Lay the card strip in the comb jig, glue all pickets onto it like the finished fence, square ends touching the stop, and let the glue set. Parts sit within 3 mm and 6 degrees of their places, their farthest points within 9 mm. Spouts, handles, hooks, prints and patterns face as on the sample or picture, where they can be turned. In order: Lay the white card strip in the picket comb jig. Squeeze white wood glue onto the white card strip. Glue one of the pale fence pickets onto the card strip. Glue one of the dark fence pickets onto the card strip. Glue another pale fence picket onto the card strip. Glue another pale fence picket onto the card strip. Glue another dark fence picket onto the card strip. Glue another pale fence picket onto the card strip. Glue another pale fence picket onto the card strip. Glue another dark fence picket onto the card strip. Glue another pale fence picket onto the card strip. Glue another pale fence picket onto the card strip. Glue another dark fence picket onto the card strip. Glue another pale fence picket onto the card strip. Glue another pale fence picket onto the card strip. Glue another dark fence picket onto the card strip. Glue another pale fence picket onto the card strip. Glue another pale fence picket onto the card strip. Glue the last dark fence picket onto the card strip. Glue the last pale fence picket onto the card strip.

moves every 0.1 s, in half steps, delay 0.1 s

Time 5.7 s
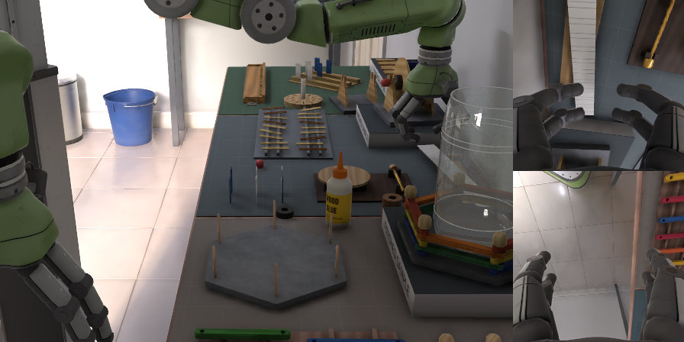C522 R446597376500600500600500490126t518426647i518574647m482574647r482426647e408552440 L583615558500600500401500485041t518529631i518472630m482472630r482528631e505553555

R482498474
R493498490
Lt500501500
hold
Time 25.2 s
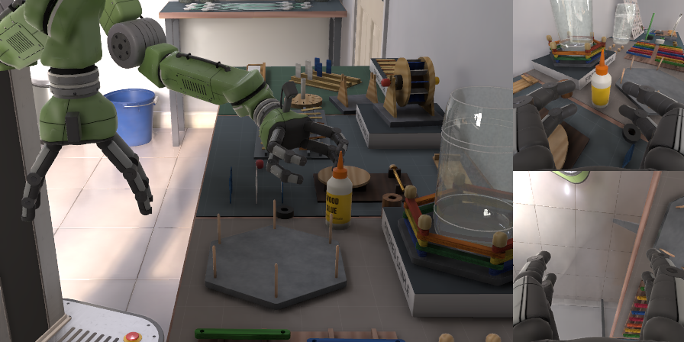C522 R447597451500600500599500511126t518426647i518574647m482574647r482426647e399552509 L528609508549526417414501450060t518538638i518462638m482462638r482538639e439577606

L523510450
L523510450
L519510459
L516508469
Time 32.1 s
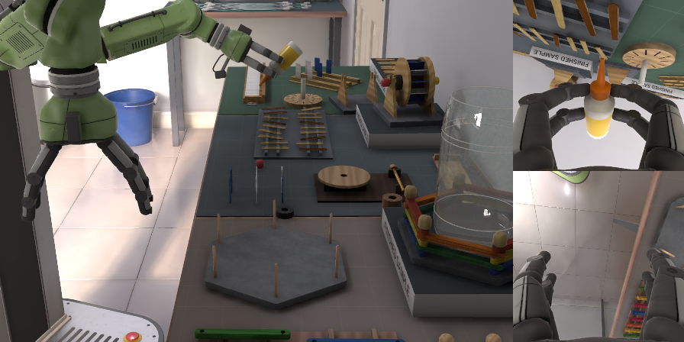C522 R447597451500600500599500511126t518426647i518574647m482574647r482426647e399552509 L514602650588547495498513599018t518518629i518484630m482476630r482525630e391580618

L486526603526504502500
L488532593516502501500
L490532571
L495530542
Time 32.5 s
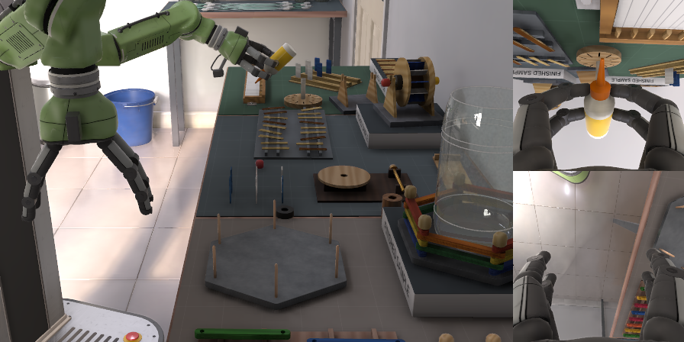C522 R447597451500600500599500511126t518426647i518574647m482574647r482426647e399552509 L512608668587549499501500600018t518518629i518484630m482476630r482525630e399582618

L497520518
Lr500487494
hold
hold
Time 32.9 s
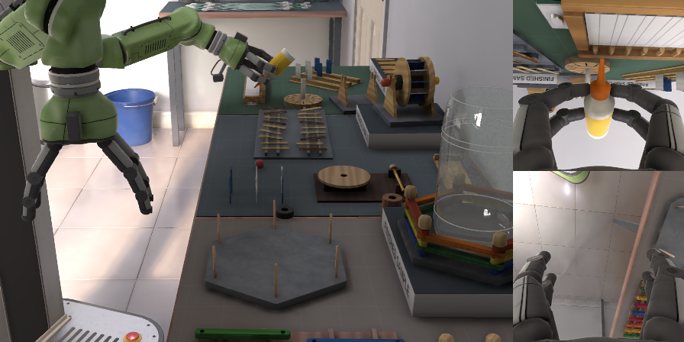C522 R447597451500600500599500511126t518426647i518574647m482574647r482426647e399552509 L512611671587549500500500600018t518518629i518484630m482476630r482525630e401583618

hold
hold
L498500500
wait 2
L498500500
L500508498
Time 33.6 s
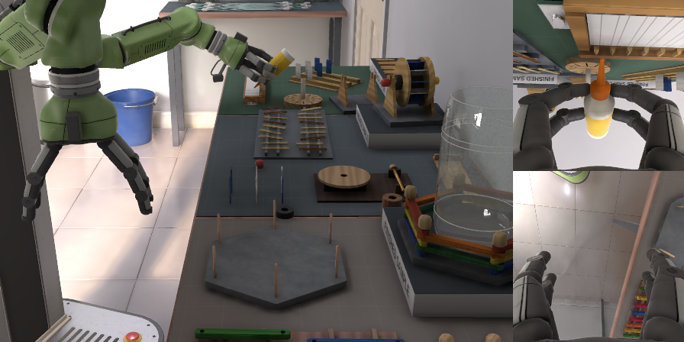C522 R447597451500600500599500511126t518426647i518574647m482574647r482426647e399552509 L511611670587549500500500600018t518518629i518484630m482476630r482525630e400583618

L502516494
L502518496
L500514500
L498510502t500496499
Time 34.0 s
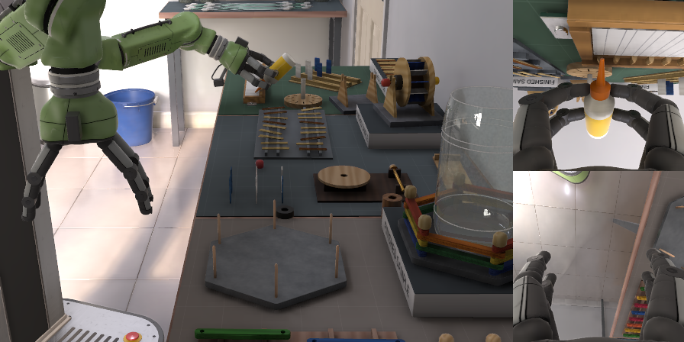C522 R447597451500600500599500511126t518426647i518574647m482574647r482426647e399552509 L512615669587549500500500600018t518518629i518484630m482476630r482525630e400583618

L498506502
L498502508
L497500516t500496498m500511495
L498500526i500508497
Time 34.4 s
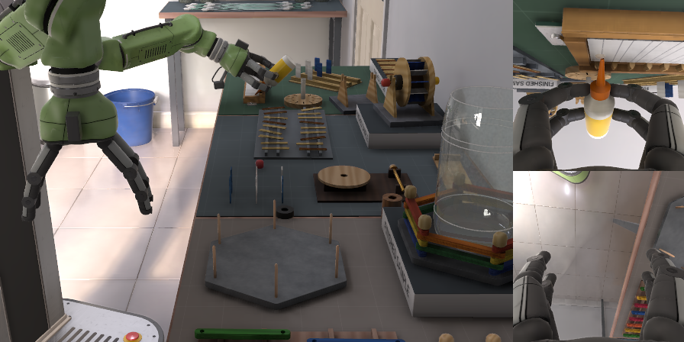C522 R447597451500600500599500511126t518426647i518574647m482574647r482426647e399552509 L512616671587549500500500600018t518518630i518484630m482476630r482525630e401583619

L498500532
L498498538
L498498538t500498499i500506498m500509496r500489495
L500500538t500499500i500504499m500507497r500491496
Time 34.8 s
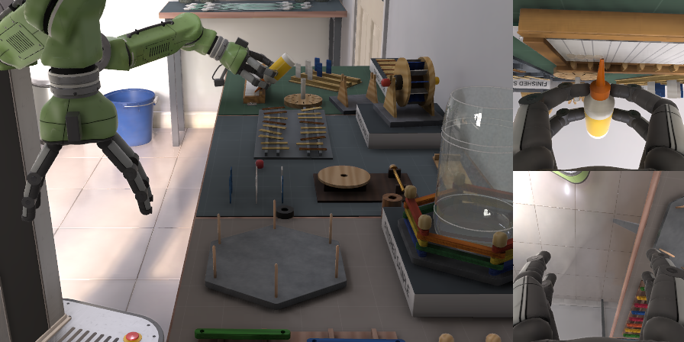C522 R447597451500600500599500511126t518426647i518574647m482574647r482426647e399552509 L512616678587549500500500600018t518518630i518484630m482476630r482525630e405584622

L498500536
L498498538
L498498538
L500500538
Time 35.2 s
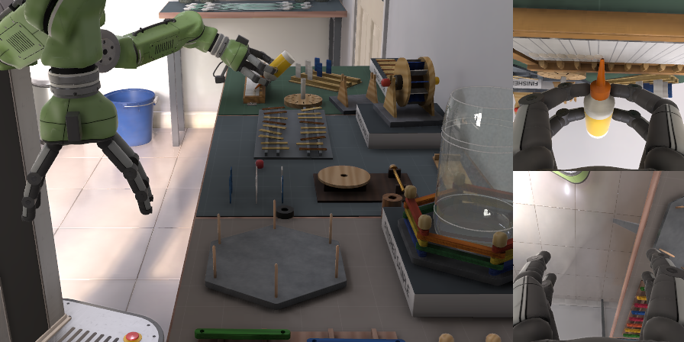C522 R447597451500600500599500511126t518426647i518574647m482574647r482426647e399552509 L512616686587549499500500600019t518519630i518484630m482476630r482525630e409584626

L498500538i500505498
L498500536500498500500
L498498538
L498498536
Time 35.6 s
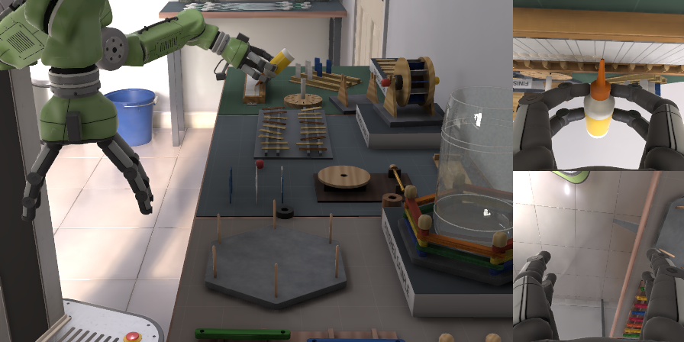C522 R447597451500600500599500511126t518426647i518574647m482574647r482426647e399552509 L512616693587549500500500600018t518519630i518484630m482476630r482525630e413584631

L498498538
L500498538
L498498538
L498498536
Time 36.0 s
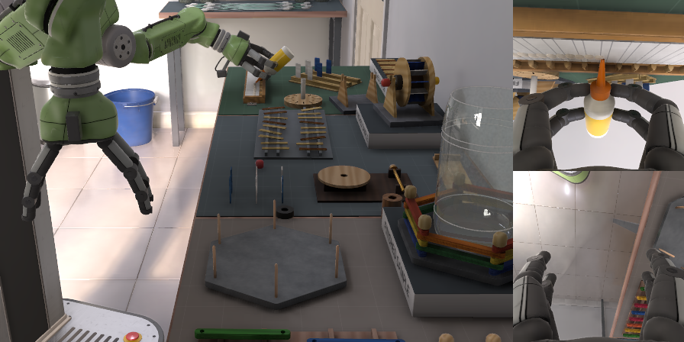C522 R447597451500600500599500511126t518426647i518574647m482574647r482426647e399552509 L512616701587549500500500600019t518519630i518484630m482476630r482525630e416584636

L498500536
L498500538
L498498538
L498498536
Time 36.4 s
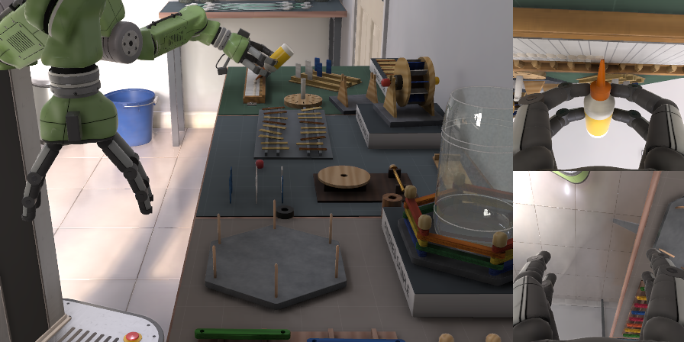C522 R447597451500600500599500511126t518426647i518574647m482574647r482426647e399552509 L512616709587549500500500600018t518519630i518484630m482476630r482525630e419583642

L498498536
L498498536
L498498536
L498498536t500498499
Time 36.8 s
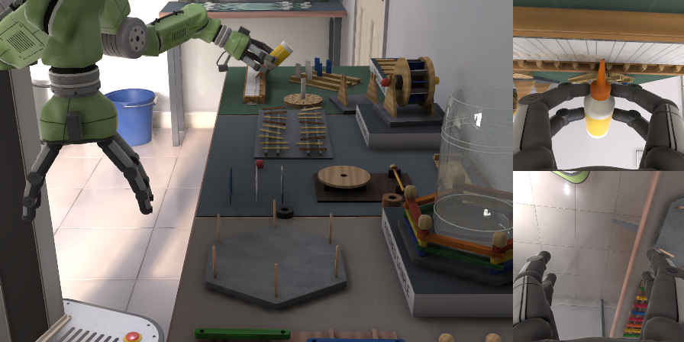C522 R447597451500600500599500511126t518426647i518574647m482574647r482426647e399552509 L512616716587549500500500600018t518519630i518484630m482476630r482525630e422582648

L498498538
L498498538
L498498536i500504499
L498498536
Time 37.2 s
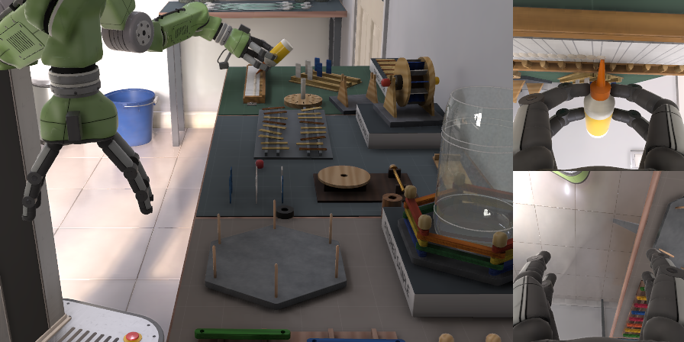C522 R447597451500600500599500511126t518426647i518574647m482574647r482426647e399552509 L512616724587549500500500600018t518518630i518484630m482476630r482525630e424579655

L498498536
L498498536
L498498536
L498498536
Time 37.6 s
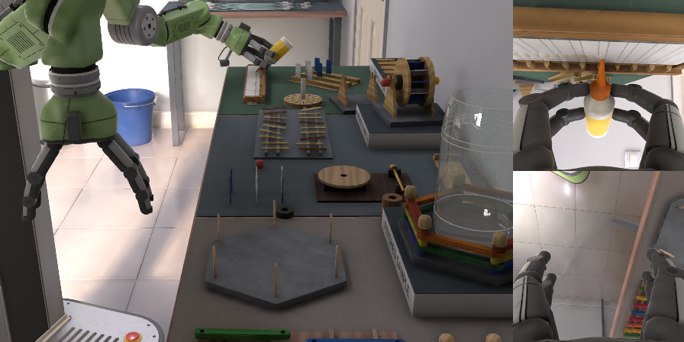C522 R447597451500600500599500511126t518426647i518574647m482574647r482426647e399552509 L513616731587549500500500600018t518518630i518484630m482476630r482525630e426577660

L498498536
L498498536
L498498536i500505498
L498496536
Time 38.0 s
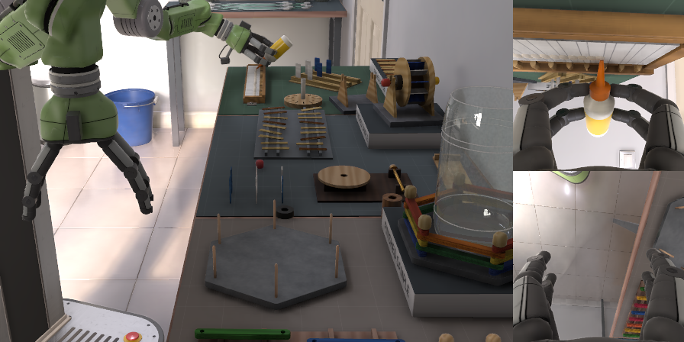C522 R447597451500600500599500511126t518426647i518574647m482574647r482426647e399552509 L513616740587549500500500600018t518518630i518484630m482476630r482525630e428573669

L498496534
L498496528
L497498520r500490495
L497498510r500491495
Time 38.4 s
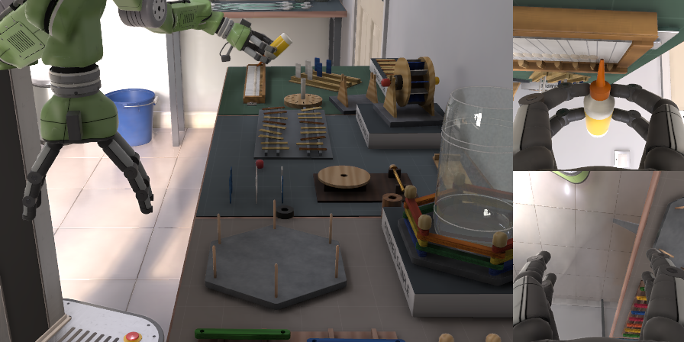C522 R447597451500600500599500511126t518426647i518574647m482574647r482426647e399552509 L513616746587549500500500600018t518518630i518484630m482476630r482525630e430569676

hold
Lr500491496
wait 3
L498496498
L498496496
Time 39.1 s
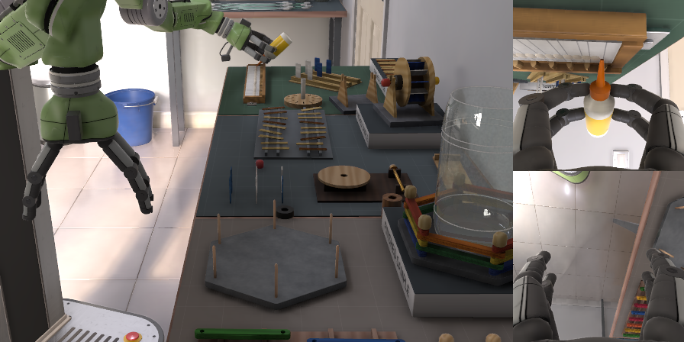C522 R447597451500600500599500511126t518426647i518574647m482574647r482426647e399552509 L513616746587549500500500600018t518518630i518484630m482476630r482525629e430568676

hold
hold
hold
L482496499
L472496498
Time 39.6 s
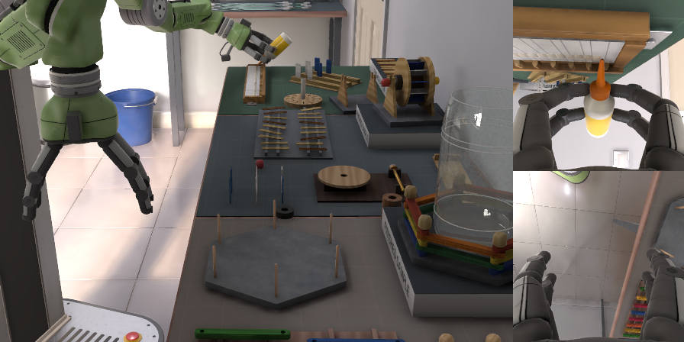C522 R447597451500600500599500511126t518426647i518574647m482574647r482426647e399552509 L513616746587549500500500600018t518518630i518484630m482476630r482525629e429569675

L476498494
L489498485i500506497r500490496
L496496474t500497499i500507496m500509496r500489495
L500496466t500496499i500508496m500510496r500488495
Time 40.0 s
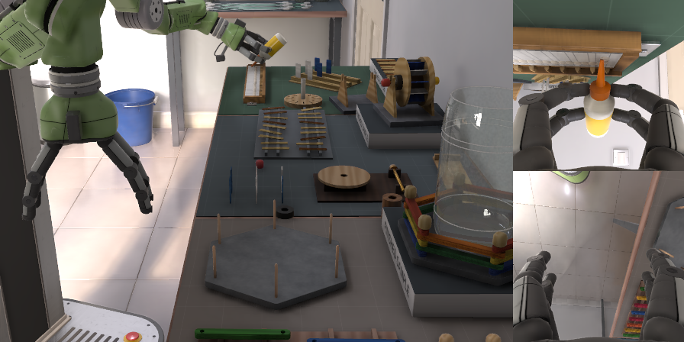C522 R447597451500600500599500511126t518426647i518574647m482574647r482426647e399552509 L509616744587549500499500600018t518518630i518484630m482476630r482525629e427572672

L498498462r500487494
L498498462i500508496
L498496462
L498496462
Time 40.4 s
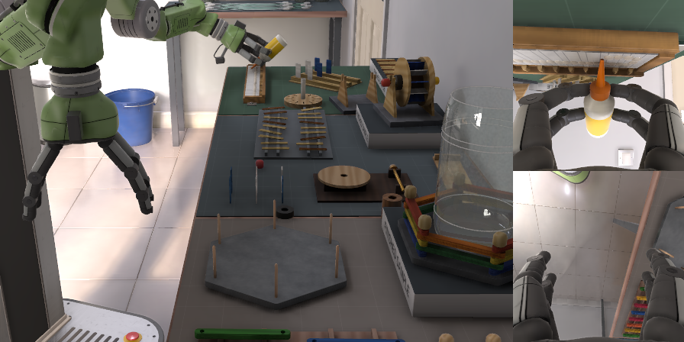C522 R447597451500600500599500511126t518426647i518574647m482574647r482426647e399552509 L509616737587549501499500600018t518518630i518484630m482476629r482525629e426576664

L498498462m500511496
L498498462
L498498462
L498498462
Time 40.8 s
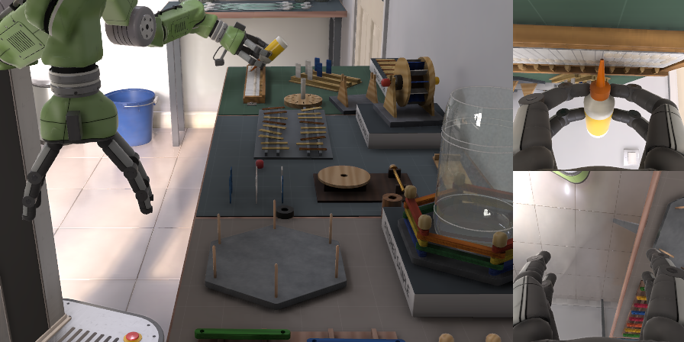C522 R447597451500600500599500511126t518426647i518574647m482574647r482426647e399552509 L509616729587549501499500600018t518518630i518484630m482476629r482525629e423579657

L498498464
L498498462
L498498464
L498498462
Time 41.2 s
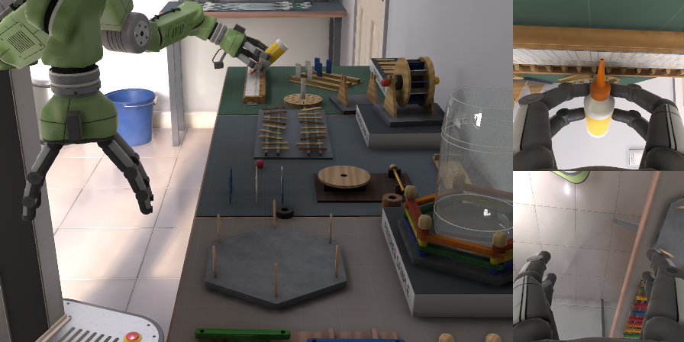C522 R447597451500600500599500511126t518426647i518574647m482574647r482426647e399552509 L509616721587549501499500600018t518518630i518484630m482476630r482525629e421581650

L498498462
L498498462
L498498464
L498498464
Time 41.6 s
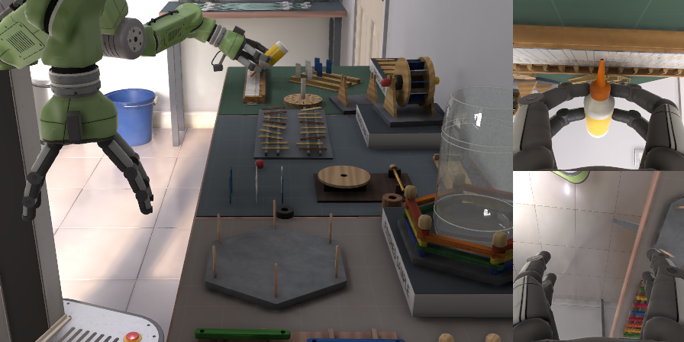C522 R447597451500600500599500511126t518426647i518574647m482574647r482426647e399552509 L509616713587549501499500600018t518518630i518484630m482476630r482525629e419583643

L498498464t500496498
L498498462
L498498464
L498498464
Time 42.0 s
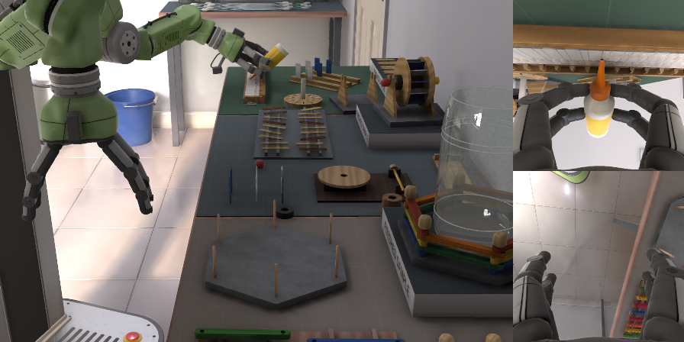C522 R447597451500600500599500511126t518426647i518574647m482574647r482426647e399552509 L509616706587549501499500600017t519518630i518484630m482476630r482525629e416584637

L498498462
L498498462
L498500464
L498500464500502498500
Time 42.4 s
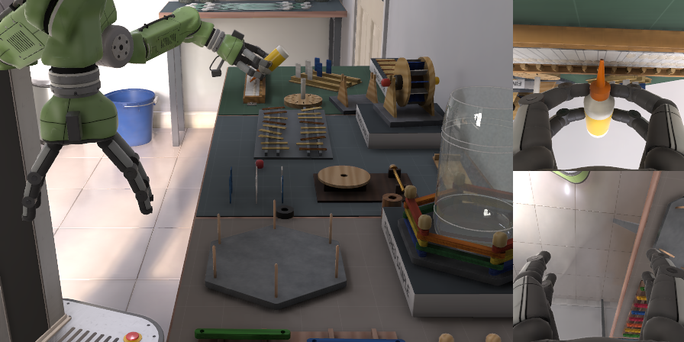C522 R447597451500600500599500511126t518426647i518574647m482574647r482426647e399552509 L509615698587549501499500600017t519518630i518484630m482476630r482525629e413584631

L498498464
L498498464
L498498462
L498498464
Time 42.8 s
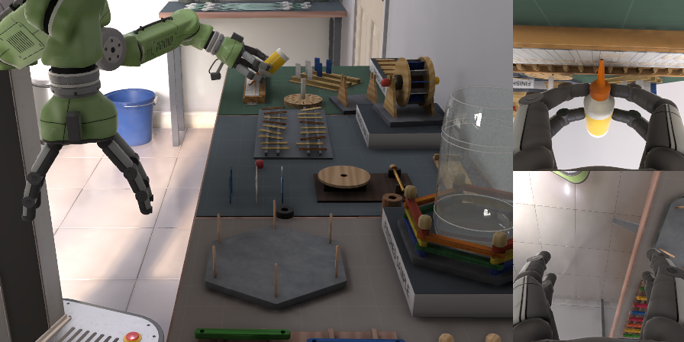C522 R447597451500600500599500511126t518426647i518574647m482574647r482426647e399552509 L508616690587548500500500600017t519518630i518484630m482476630r482525629e410584626

L498498464
L498500464
L498498464
L498498464i500509496
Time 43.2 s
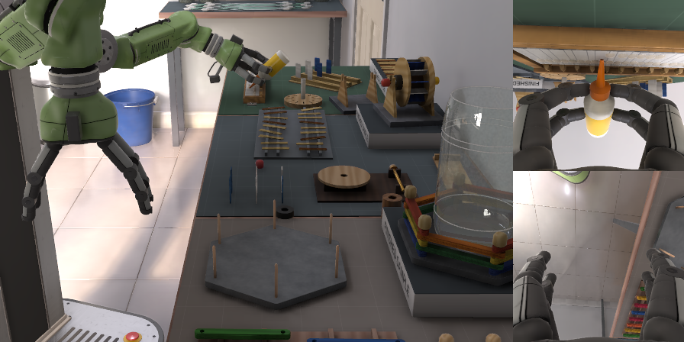C522 R447597451500600500599500511126t518426647i518574647m482574647r482426647e399552509 L508616683587549500500500600017t519518630i518484630m482476630r482525629e406584621

L498498464
L498498464
L498500464
L498500466
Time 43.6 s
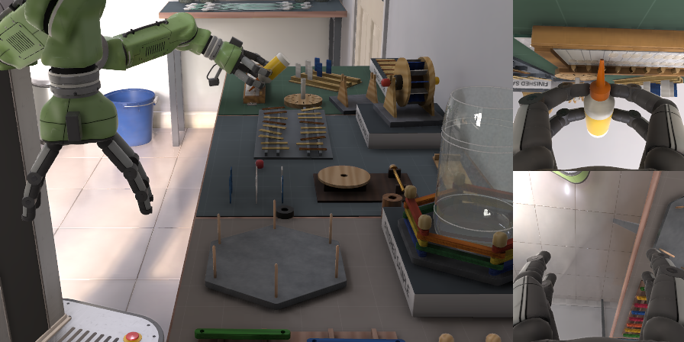C522 R447597451500600500599500511126t518426647i518574647m482574647r482426647e399552509 L508615675587548500500500600017t519518630i518484630m482476630r482525629e401583617

L498500472r500487495
L499496480
L499490490500500500500
L498482496
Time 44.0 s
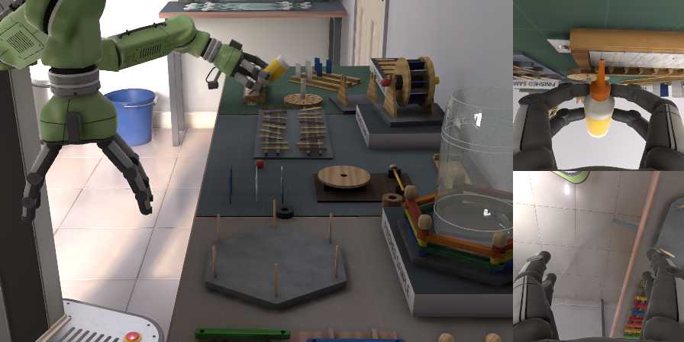C522 R447597451500600500599500511126t518426647i518574647m482574647r482426647e399552509 L508615670587548500500500600017t519518630i518484630m482476630r482525629e398582616

L498472500
L498466502
L498476502
L498488502
